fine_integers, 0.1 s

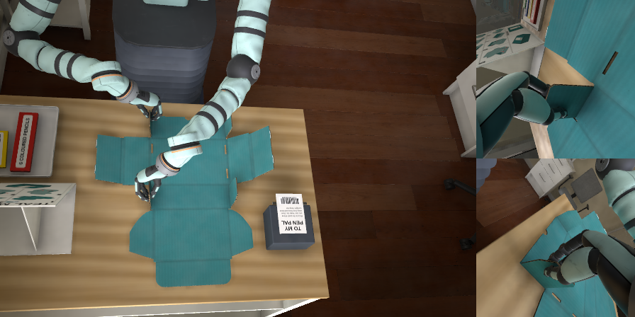R 404 -45 56, 14 8 -99, 0 100 8, 0, tips 13 34 104, 18 43 105, 1 44 105. L 646 -44 45, 45 8 -89, 0 100 9, 0, tips 13 -34 104, 19 -44 105, 3 -44 106. Base. Camera 1066 -64 1221, -40 21 -89, 7 98 19
40362,-4484,5646,142,29956,1246,0,1257,3401,10391,1809,4340,10476,117,4395,10472,64574,-4414,4465,299,26678,1198,0,1315,-3443,10416,1891,-4389,10471,317,-4415,10564,0,0,0

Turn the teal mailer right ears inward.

40934,-4468,5749,143,29974,1162,0,1678,6013,9035,1625,2668,9603,367,3468,9993,63995,-4391,4624,286,26798,1110,44,1670,-6122,8963,1575,-2736,9617,411,-3321,10010,1,-6,-3
